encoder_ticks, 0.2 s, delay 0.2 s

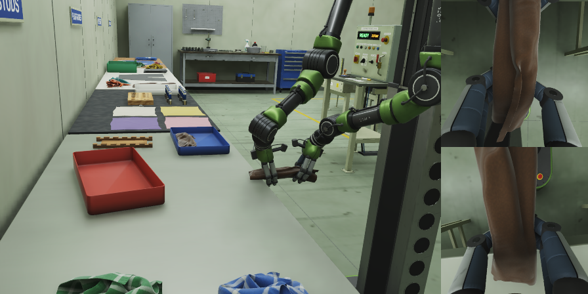R joints -29 15 45 -26 -95 -59, 381 -90 805, -28 1 -96, 4 100 0, 0, tips 0 -9 145, 12 9 147, -12 8 146. L joints -64 -11 77 6 -24 136, 280 -85 816, 39 1 -92, -8 -100 -5, 4, tips 0 11 146, 12 -11 147, -12 -9 146. Torso joints 830. Base. Camera 853 1143 1316, -21 -93 -29, -98 21 4
1722,2222,2564,1748,969,1378,0,0,-9,145,12,9,147,-12,8,146,1317,1926,2925,2119,1777,3597,4,0,11,146,12,-11,147,-12,-9,146,830,0,0,2048

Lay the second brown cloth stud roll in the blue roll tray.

1733,2210,2609,1766,928,1393,0,0,-8,145,12,8,147,-12,8,146,1316,1925,2928,2117,1775,3599,1,0,9,146,12,-9,146,-12,-8,146,830,0,0,2048
